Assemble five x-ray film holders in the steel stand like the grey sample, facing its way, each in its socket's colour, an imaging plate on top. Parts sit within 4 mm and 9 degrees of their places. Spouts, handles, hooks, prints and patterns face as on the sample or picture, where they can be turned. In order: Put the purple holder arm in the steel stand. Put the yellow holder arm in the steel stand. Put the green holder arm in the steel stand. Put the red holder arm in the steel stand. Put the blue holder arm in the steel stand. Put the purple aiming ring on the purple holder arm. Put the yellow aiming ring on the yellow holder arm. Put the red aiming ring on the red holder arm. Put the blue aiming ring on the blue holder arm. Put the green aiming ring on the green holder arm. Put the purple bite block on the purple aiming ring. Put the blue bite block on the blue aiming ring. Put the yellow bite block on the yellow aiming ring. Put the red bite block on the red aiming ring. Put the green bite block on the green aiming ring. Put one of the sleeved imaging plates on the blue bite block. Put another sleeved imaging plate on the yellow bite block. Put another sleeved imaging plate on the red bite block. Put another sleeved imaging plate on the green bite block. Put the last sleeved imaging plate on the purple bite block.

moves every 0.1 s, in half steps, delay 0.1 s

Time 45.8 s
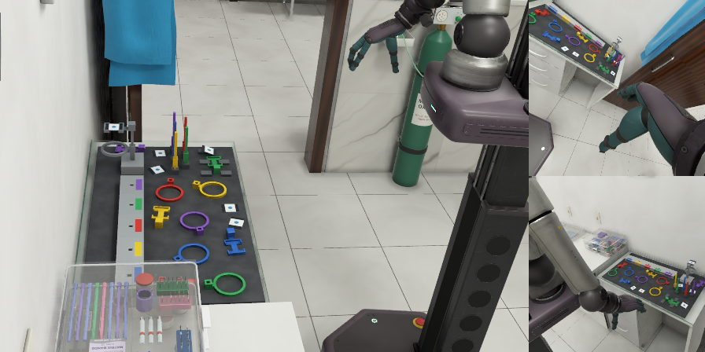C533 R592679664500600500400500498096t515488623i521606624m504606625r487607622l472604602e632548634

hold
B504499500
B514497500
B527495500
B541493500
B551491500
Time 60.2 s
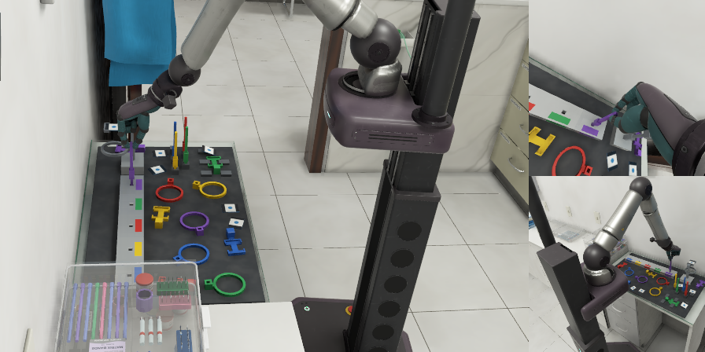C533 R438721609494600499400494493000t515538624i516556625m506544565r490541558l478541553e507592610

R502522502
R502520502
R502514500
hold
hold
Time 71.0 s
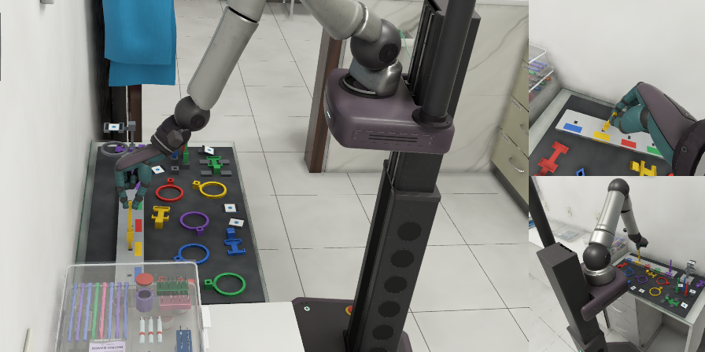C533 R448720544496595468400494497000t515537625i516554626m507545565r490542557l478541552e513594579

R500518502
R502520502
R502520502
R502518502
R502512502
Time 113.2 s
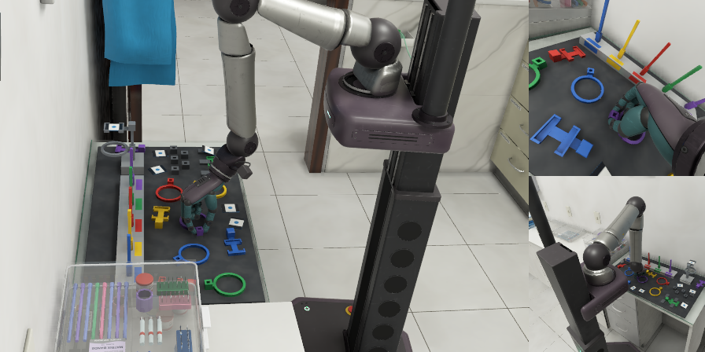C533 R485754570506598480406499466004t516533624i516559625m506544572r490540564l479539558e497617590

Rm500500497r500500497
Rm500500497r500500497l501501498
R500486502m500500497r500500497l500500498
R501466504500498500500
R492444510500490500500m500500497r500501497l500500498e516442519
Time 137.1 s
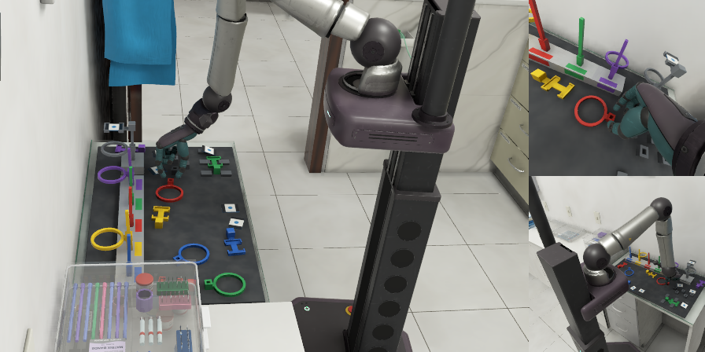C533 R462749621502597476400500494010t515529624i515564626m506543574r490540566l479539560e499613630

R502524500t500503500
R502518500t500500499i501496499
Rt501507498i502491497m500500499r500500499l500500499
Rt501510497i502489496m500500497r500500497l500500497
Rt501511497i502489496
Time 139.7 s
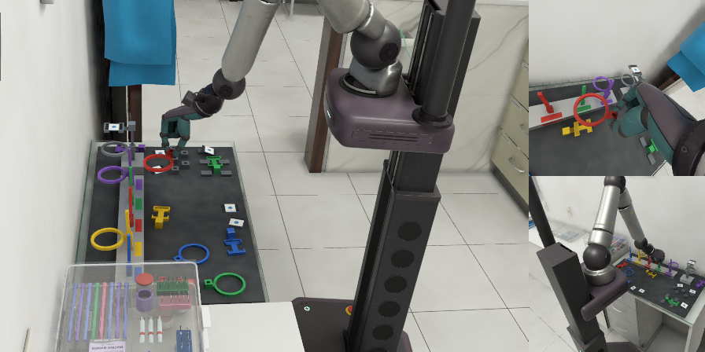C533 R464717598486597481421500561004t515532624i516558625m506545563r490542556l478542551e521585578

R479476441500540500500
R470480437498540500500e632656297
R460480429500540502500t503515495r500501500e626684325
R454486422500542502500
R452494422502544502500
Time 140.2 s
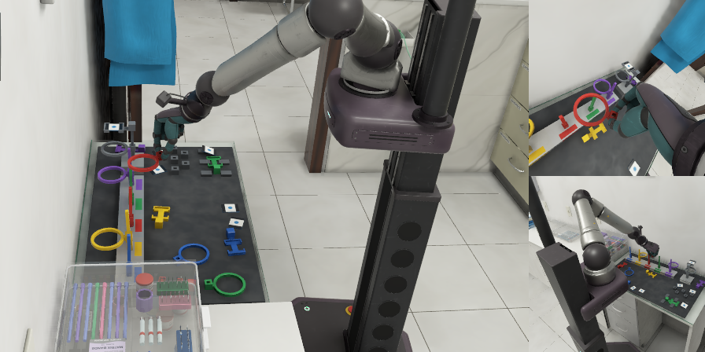C533 R458712585482597485443502582004t515532624i516558625m506545563r490542556l478542551e546606538

R453500426502546502500
R454504428502546500500
R460510437500542500500
R469518450500534500500
R481530471500522500500
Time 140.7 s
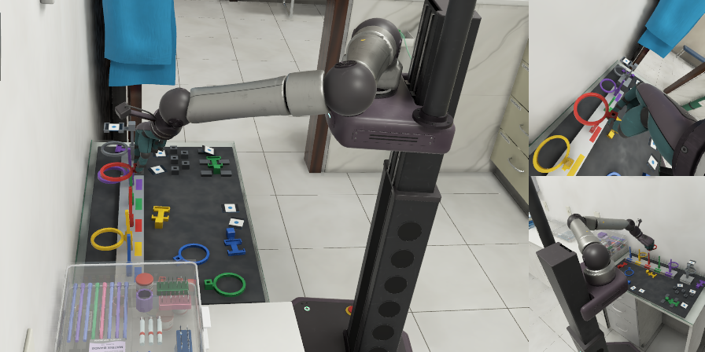C533 R448712569478597494472500596004t516532624i516558625m506545563r490543556l478542551e552635527

R491536488
R500530498
R502516502498500500500
hold
hold
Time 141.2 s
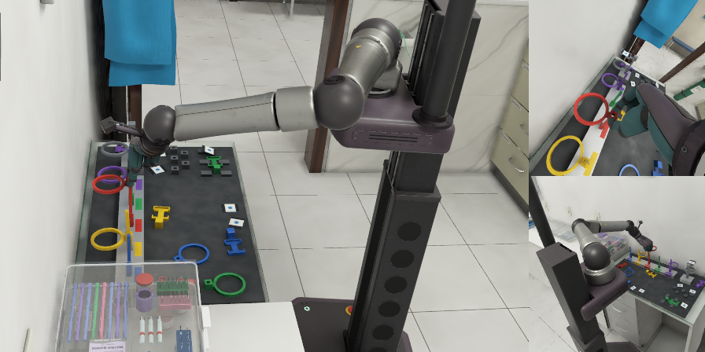C533 R445718565477597496482500598004t516532624i516558625m506545563r490543556l478542551e549642528

hold
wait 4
R501498504
hold
hold
hold
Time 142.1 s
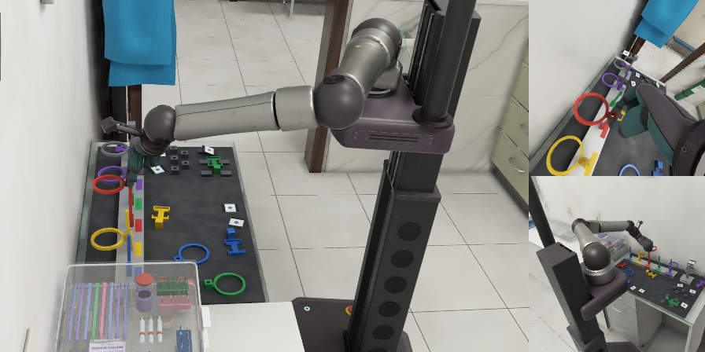C533 R445718565477597495481500598004t516532624i516558625m506545563r490543556l478542551e548642528

R502500502503502497500
R503504503507502496500
R503508503
R502514502
R502522502e498522502
R502534502e498530500
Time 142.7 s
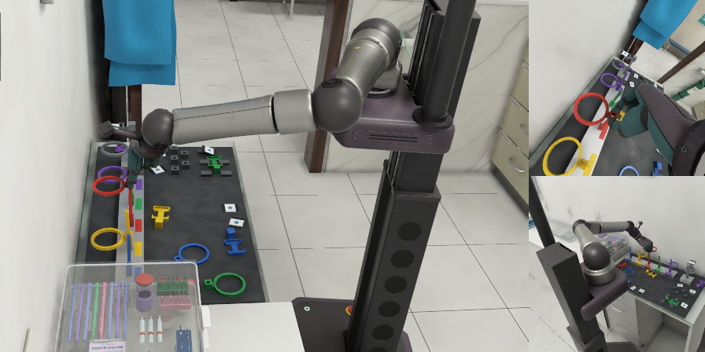C533 R445719566479598499482497598004t516532624i516558625m506545563r490543556l478542551e548644528

R503548503498500502500
R505566503499500504500
R502572502
R502574502499500504500
R504566501
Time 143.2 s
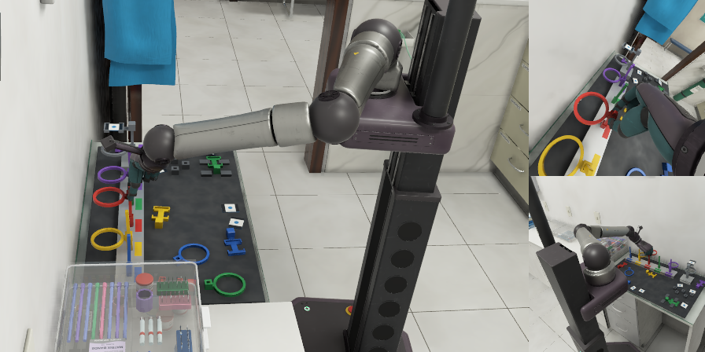C533 R445729566477597499482497598004t516532624i517557625m506545563r490543556l478542551e548651529

R505556503498500502500
R503544503
R503536503
R502524502
hold
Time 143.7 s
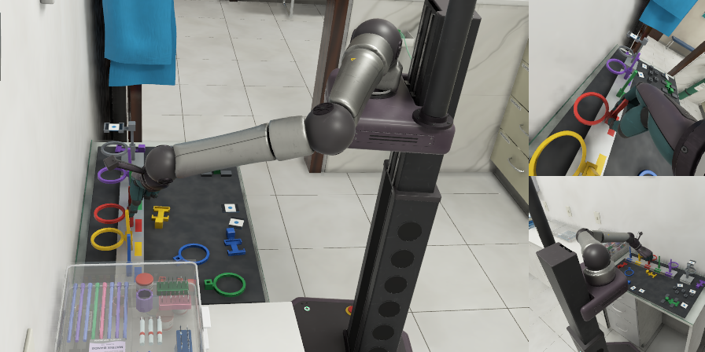C533 R445740566475597498482497598004t516532624i517557625m506545563r490543556l478542551e547657530

hold
hold
hold
R503506503t501508498i501492498
R503500503t500501500i500500501
Rt500498500i500502500
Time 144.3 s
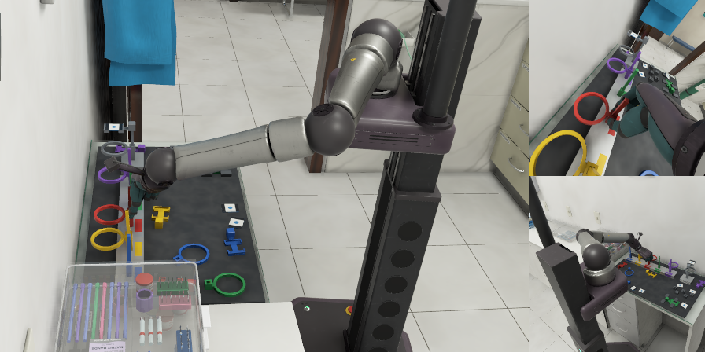C533 R445740566475597498482497598004t517532624i517557625m506545563r490543556l478542551e547658530

Rt500496500i500503499
Rt499489500i499512499m500500502r500499502l500499501
Rt499485500i499517499m500498504r500498504l501497503
Rt499492500i499512500m500499507r500499503l500499504
Rm500500506r500499506l501499503
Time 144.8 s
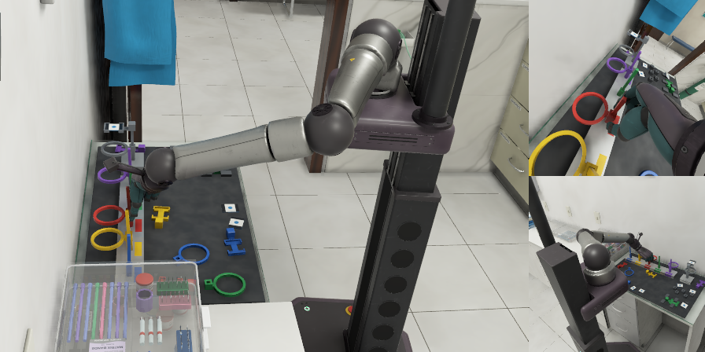C533 R445741566475597498482497598021t516521624i516570625m506544565r490542558l478540552e547657530

Rm500500506l501499505
R513496503m500500504r500499505e516508497
R534492507m500500503r500500502l500500504e534500488
R551490501500496500500r500500502l500500502e547488482
R561490487500486500500e558476477
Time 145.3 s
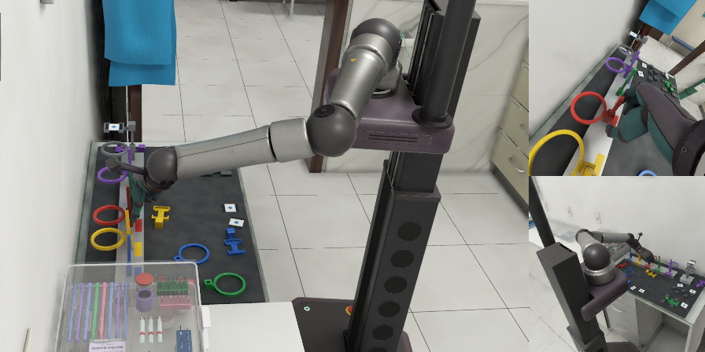C533 R447740566475597498482497598026t516518624i515575625m506543574r490540565l479539559e549658529

R560492466500474498500e567476477
R558496448500464498500
R556498439499458496500
R557502434499456496500
R561504431499454496500
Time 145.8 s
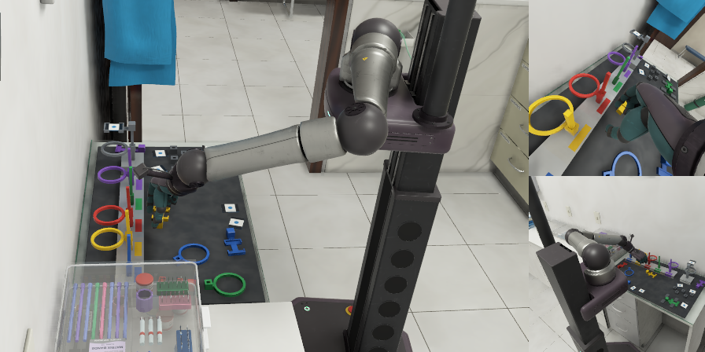C533 R459739558477597493464498593026t515518624i515575625m506543574r490540566l479539560e563652525

R565510433501454496500
R562514437502456498500
R554518447502462498500
R539526463500474498500
R524536478500484498500
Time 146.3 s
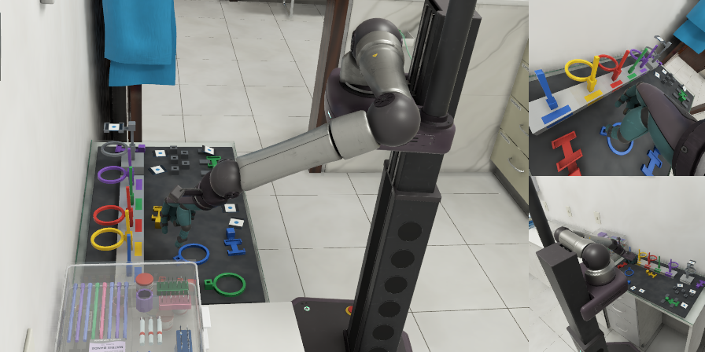C533 R472741544483598488436499577026t515518624i515575625m506543574r490540566l479539560e575645523

R510536492
R504524499
hold
hold
hold
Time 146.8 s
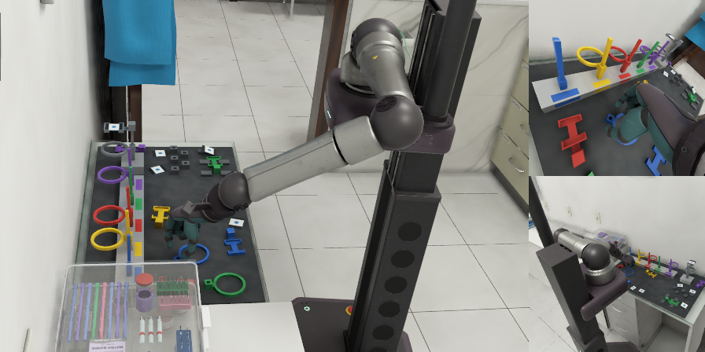C533 R475747541485598487431499572026t515518624i515575625m506543574r490540566l479539560e576647523

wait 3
R500508500498502500500t500511500i500489500
R502518500
R502526500t499510500i500488500
R502528500t500509500i500495500
R500524502t499502500i500495500
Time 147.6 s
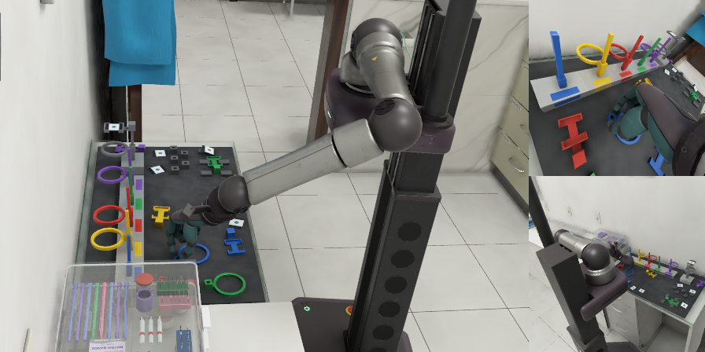C533 R475750541485598486432500573010t515529624i515564625m506543574r490540566l479539560e576649523

R500518502t500502500i500496500
Ri500497499
Rt501508498i501493498m500500498r500500498l500501498
Rt502514496i502488496m500500497r500500497l501500497
Rt502515495i502487495m500500497r500500497l501501497
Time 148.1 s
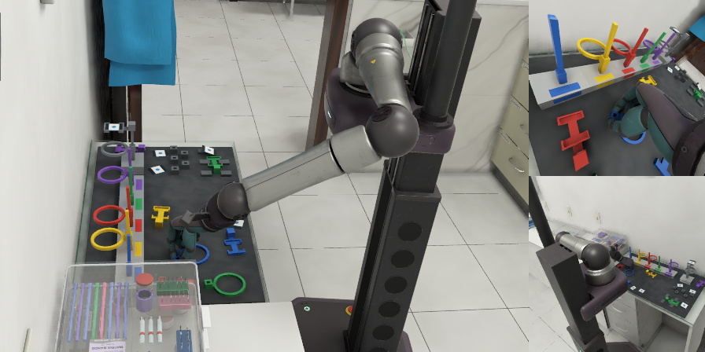C533 R475754541485598486432500573005t515532624i516560625m506544574r490540566l478539559e575652523

Rt501516495i502486495m500500497r500500497l501501497
Rm500500497r500500497
Rm500500497r500500497l500500498
Rt502515495m500500497r500500497l500500498
R500488502
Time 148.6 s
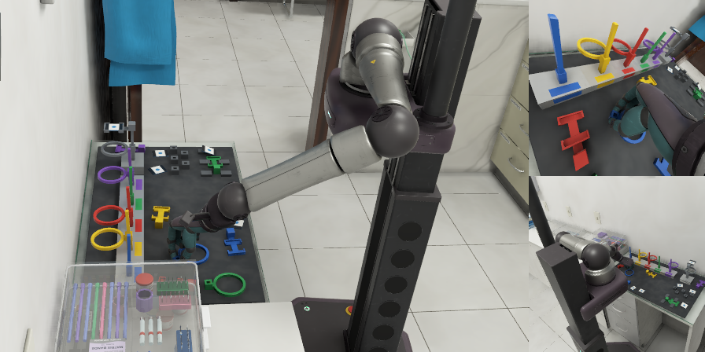C533 R475754541485598486432500573003t515533624i516559625m507544569r490540561l479540555e575652523

R500468502500498500500m500500497r500501497l500501498e503476497
R498454500500488500500e497454497
R496450499500476500500m500500497l500501498e481428496
R491456498500464500500e454400504
R491462496500456500500m500501498r500501499l500501499e419376516
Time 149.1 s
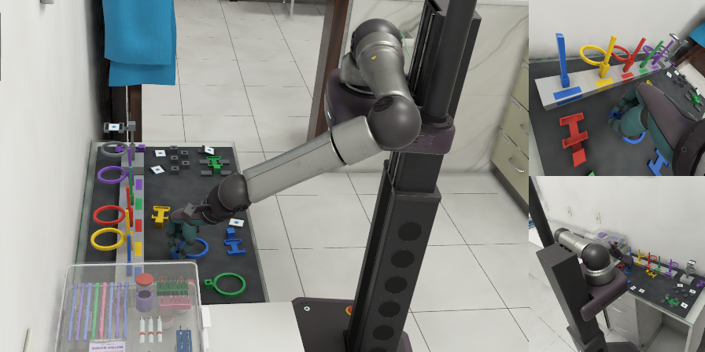C533 R474748540486598485427500569003t515534624i516559625m507544565r490541557l478541552e575645523

R489464496500452500500
R489460494498452500500
R489462494498452500500r499501499e368372572
R488460492498452500500e375388583
R488460490500450500500e388406588
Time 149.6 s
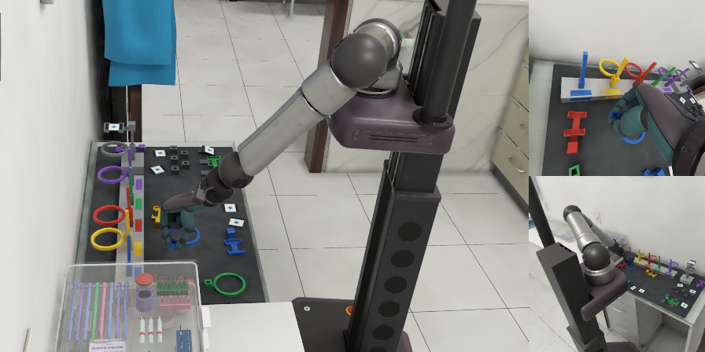C533 R472740539492598481409500541004t515534624i516559625m507545563r490542556l478542551e552618531

R488460490500450500500
R490460490498450500500
R488460492498452500500
R488460492498452500500
R488460492498452500500
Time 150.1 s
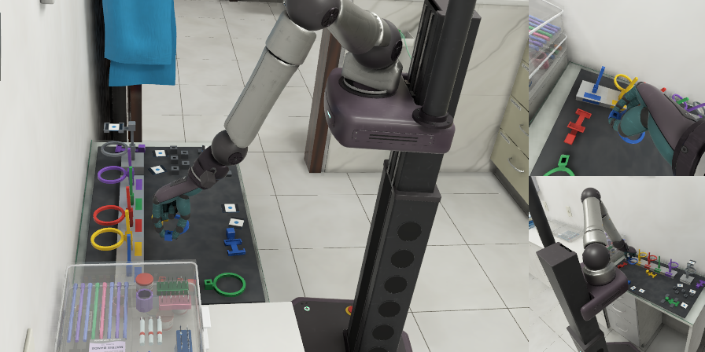C533 R470732537499598480400500506004t515534624i516559625m507545563r489543556l478542551e531601549

R490462494498452500500
R490462494498452500500
R490462494500452500500
R488462492500452500500
R488462492500450500500
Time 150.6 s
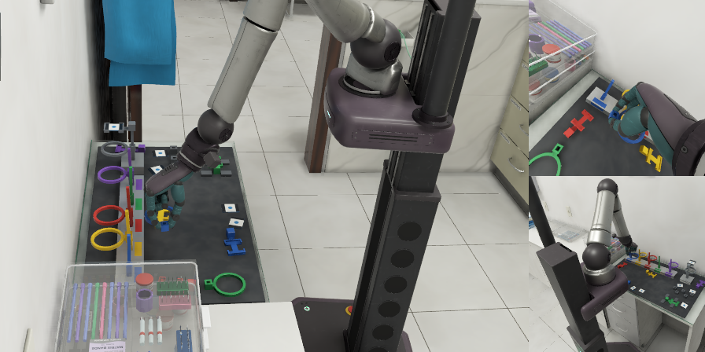C533 R467724535506598480404500471004t515534624i516559625m507545563r489543556l478542551e519593570

R488462492498450500500
R489462494498450500500
R488464492498452500500
R488468490500452500500
R485470489500452500500
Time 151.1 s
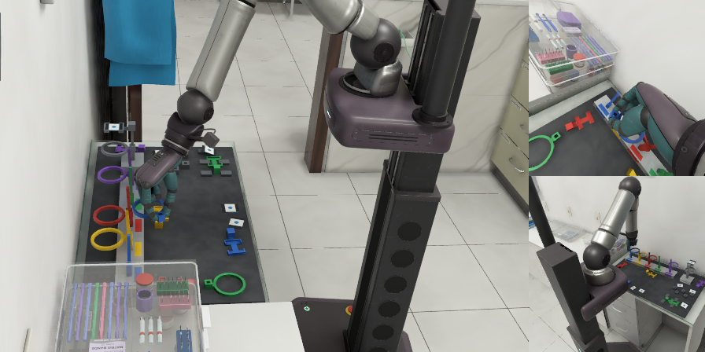C533 R465717533513598484421500438004t515534624i516559625m507545563r489543556l478542551e507593599

R479470490498452500500
R477472489498452500500
R479476486498452500500
R480482484498452498500
R482490481498452498500
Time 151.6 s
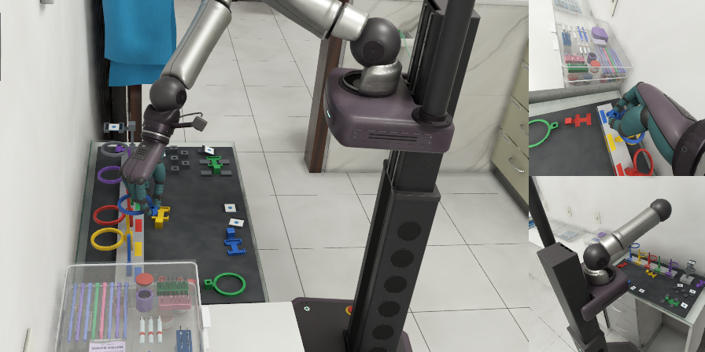C533 R461712530517598490448500415004t515534624i516559625m507545563r489543556l478542551e497617630

R479496480498452498500
R479500478498450500500
R476502476498450500500
R476502476500450500500
R477504478500452500500
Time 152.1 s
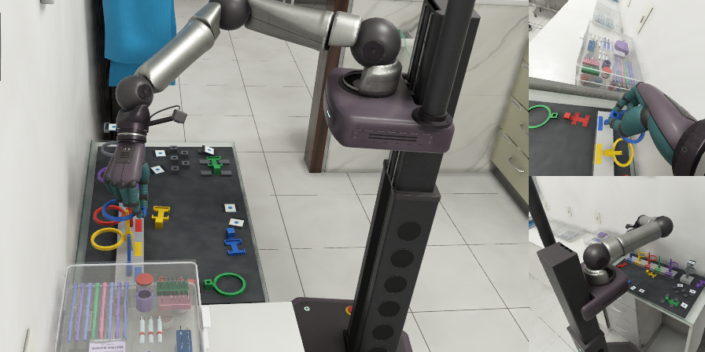C533 R456711526520598495481499402004t515534624i516559625m507545563r489543556l478542551e493637628

R477506480500456500500
R480510482500460502500
R485520487500470502500
R492534493500482502500
R500536498
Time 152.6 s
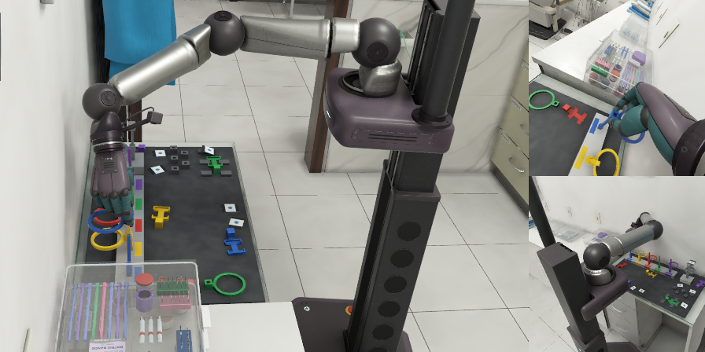C533 R451713522521598502512500401004t515534624i516559625m507545563r489543556l478542551e491646612

R502524502
hold
hold
hold
Rt503515495
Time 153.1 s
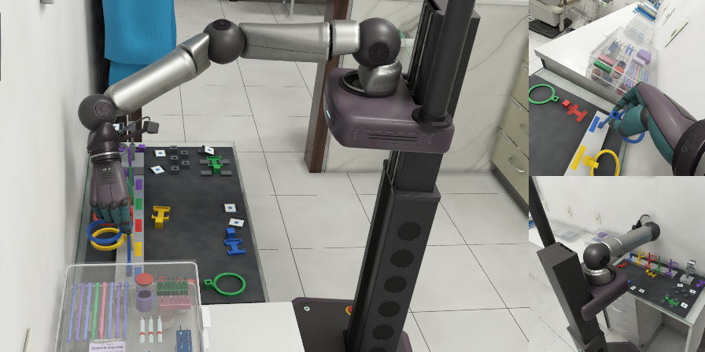C533 R450718521520598503516500401004t515534624i516559625m507545563r489543556l478542551e491649610

hold
hold
R502500502498498498500
R504504499
R504508499498498498500e500520490
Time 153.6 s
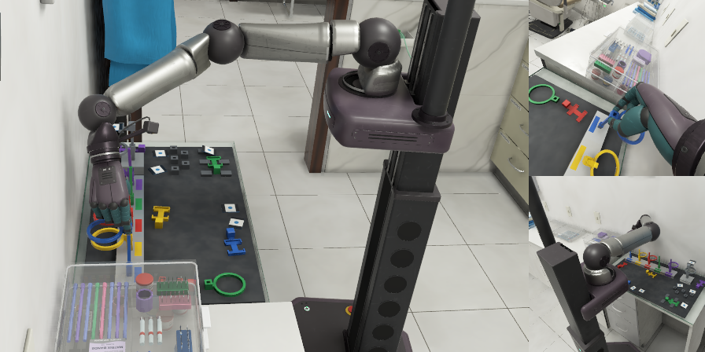C533 R450718521521598503516499401004t516534624i516559625m507545563r489543556l478542551e491649610

R504510501
R502510502
R503510503
R502514502498500502500
R504518501499500504500
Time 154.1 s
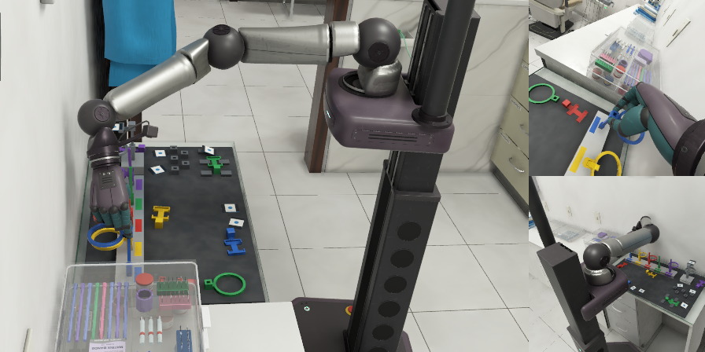C533 R451721521521598502517498401003t516534624i516559625m507545563r489543556l478542551e492652609

R505516503
hold
R503506503500500502500
hold
hold
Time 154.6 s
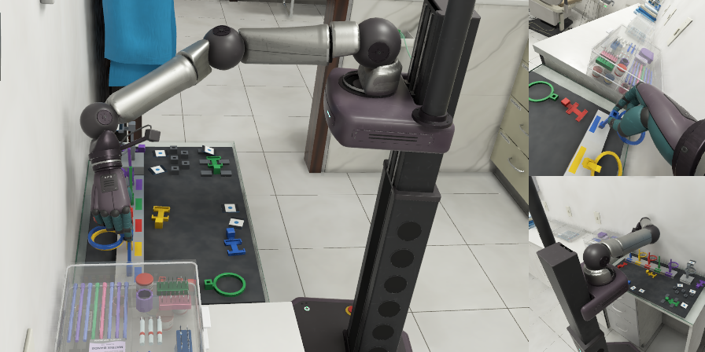C533 R451723521519598502517498401003t517534624i516559625m507545563r489543556l478542551e492653610

hold
R503520503
R503538503498498500500t500514495
R503554503
R502562502498498498500
R502566502
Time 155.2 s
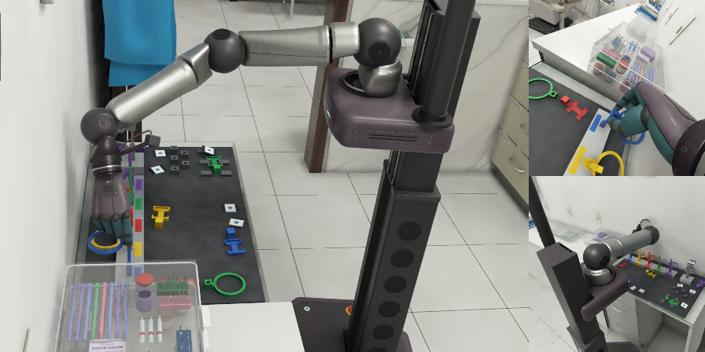C533 R451727521519598501517498402003t516534624i516559625m507545563r489543556l478542551e492655609

R502564502
R503554503
R503542503500498500500
R503534503
R503528503
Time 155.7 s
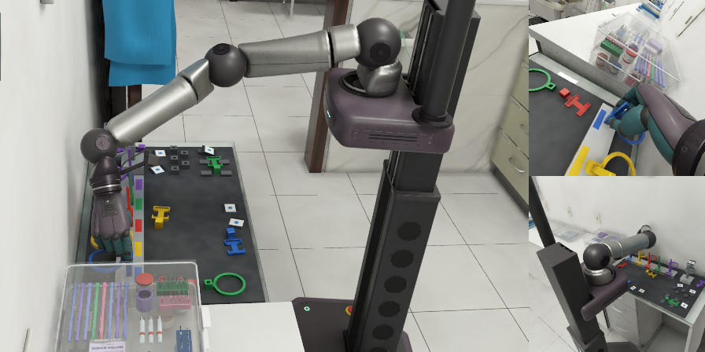C533 R451738521520598500518497402003t516534624i516559625m507545563r489543556l478542551e493662605

R503522503
hold
R503512503500500500500
hold
hold
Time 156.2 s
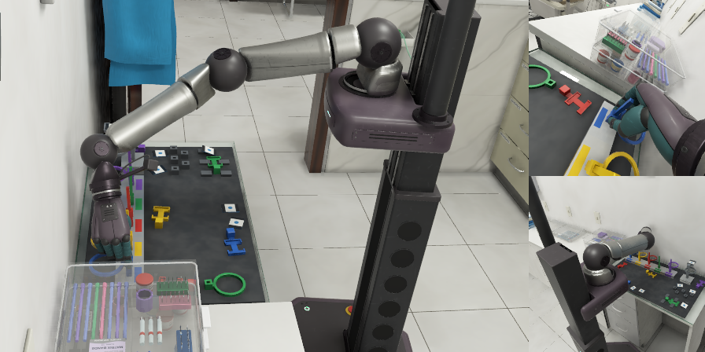C533 R451741521520598500518497402003t516534623i516559625m507545563r489543556l478542551e494663603

R505504503t500507498i501493498
R505498503t500501500i500499500
Rt500498500i500502500
Rt500496500i500504500
Rt500489500i500511500m500500502r500499502l500499501
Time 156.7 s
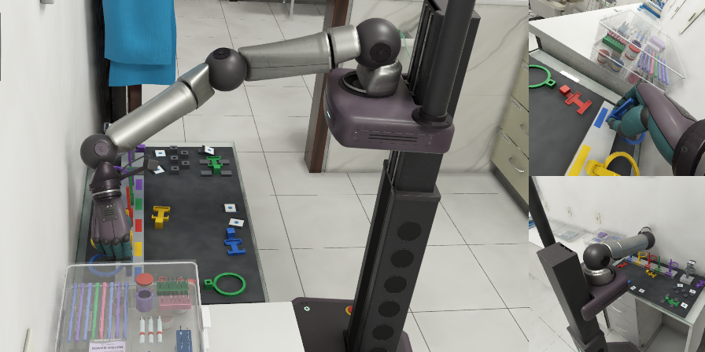C533 R451741521520598500518497402006t516532624i516561625m507545563r489543556l478542551e494663603

Rt499486501i499514500m500501504r501497503l501498505
Rt499491501i499510500m500499506r500498506l500499503
R502496502i500504500m499500506r500499504l501499505
Rt500499500m499499505l501499504
Rm500499505r500500502
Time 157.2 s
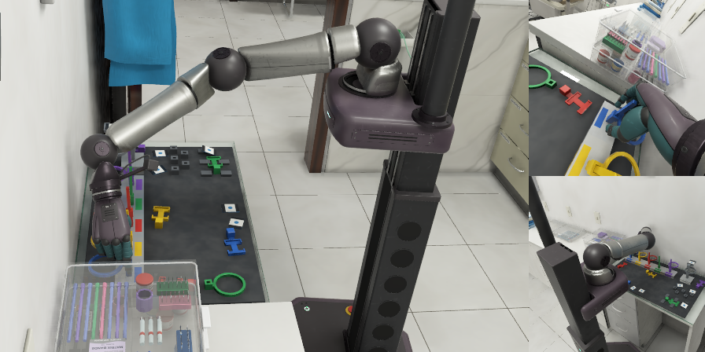C533 R451741521520598500518497402026t515519625i515575625m506545570r490540561l478540556e494663604

R502496502m500500502r500500502l500499502
Rm500500502r500500502
Rr500500502l500500501
Rr500500502
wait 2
R502476502
R502452502e495480515
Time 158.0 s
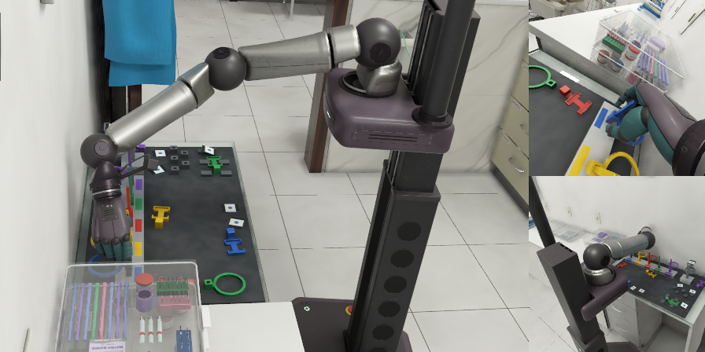C533 R451740521520598500518497402025t515519624i515575626m506544574r490540565l478539559e494663604

R502426502e493468524
R503416503
R503410503
R505416503
R523442503
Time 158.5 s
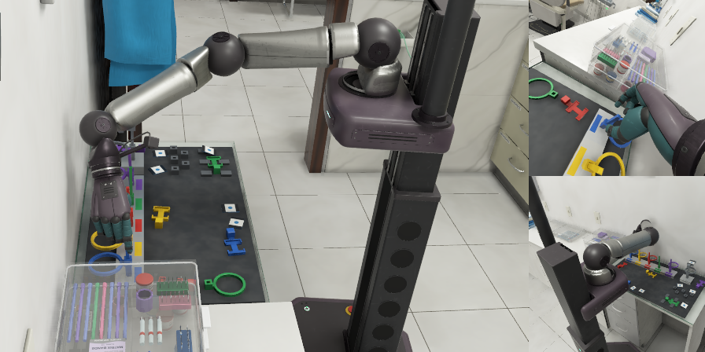C533 R451725521520598500518497402025t515519624i515575626m506544574r490540565l478539559e492656608

R550478503502500498500
R579518505
R601544505503500497500e505512552
R613558504503498495500
R619564503
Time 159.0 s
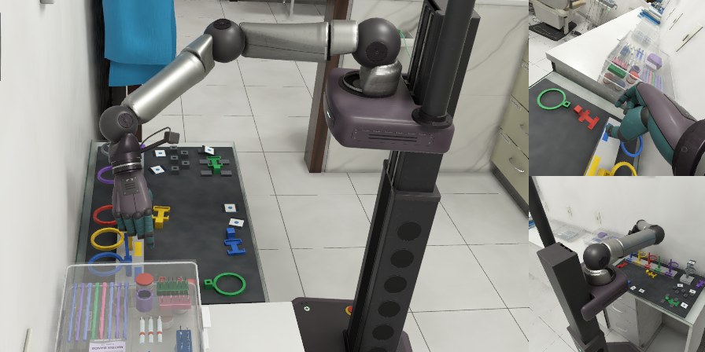C533 R464725521521598502518498402025t515519624i515575626m506544574r490540565l478539559e492651617

R620566505501498496500
R618566505502500498500
R603562504502500498500
R585558504502500498500r500500501e503522505
R554556503e506534501
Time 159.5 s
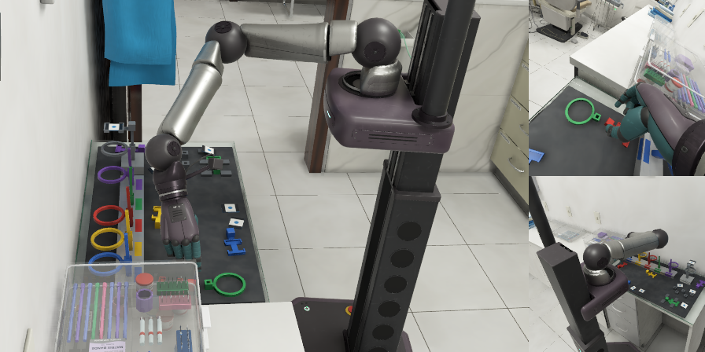C533 R488739522523597504519499402025t515519624i515575626m506544574r490540565l478539559e493654624

R529552502
R511534502
hold
hold
hold
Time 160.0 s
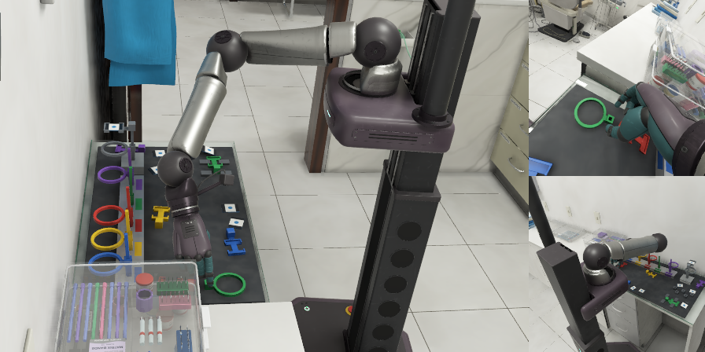C533 R493747522524597504519499402025t515519624i515575626m506544574r490540566l478539559e494660623

hold
hold
R502498502
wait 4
R500500502
hold
hold
hold
R503508503502500500500t500506500i500494500
R501520504t500512500i500488500
R501530504t500512500i500488500
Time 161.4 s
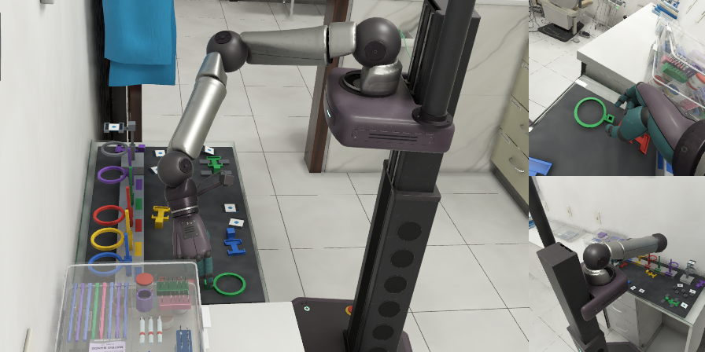C533 R493747522524597504519500402024t515520624i515574626m506544574r490540566l478539559e494660623

R502532502t500511500i500491500
R502526502t500504499i500495499r500500499
R502518502t499503500i500496500r500501500
Rt500503499i501494499
R500504502t501510497i502489497m500500497r500501498l501500498
